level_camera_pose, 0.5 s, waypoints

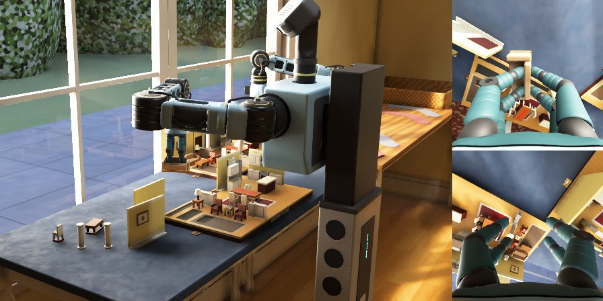R 124 471 2147, -1 100 0, -4 0 -100, 57, tips 19 -36 131, 19 37 131, -19 36 131, -19 -36 131. L -151 527 1810, -1 100 1, 2 -1 100, 5, tips 19 10 130, 19 -11 131, -19 -11 130, -19 10 130. Base. Camera 671, 0 27 96, 100 -1 0
R531618787499600500496500400057t500500500i500500500m500500500r500500500 L462632702499600501502499600005t500500500i500500500m500500500r500500500 B500500500

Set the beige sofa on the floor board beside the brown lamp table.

R531618787500600500496500400057 L471631673500600499421500561000t500490495i500516492m500515493r500485493
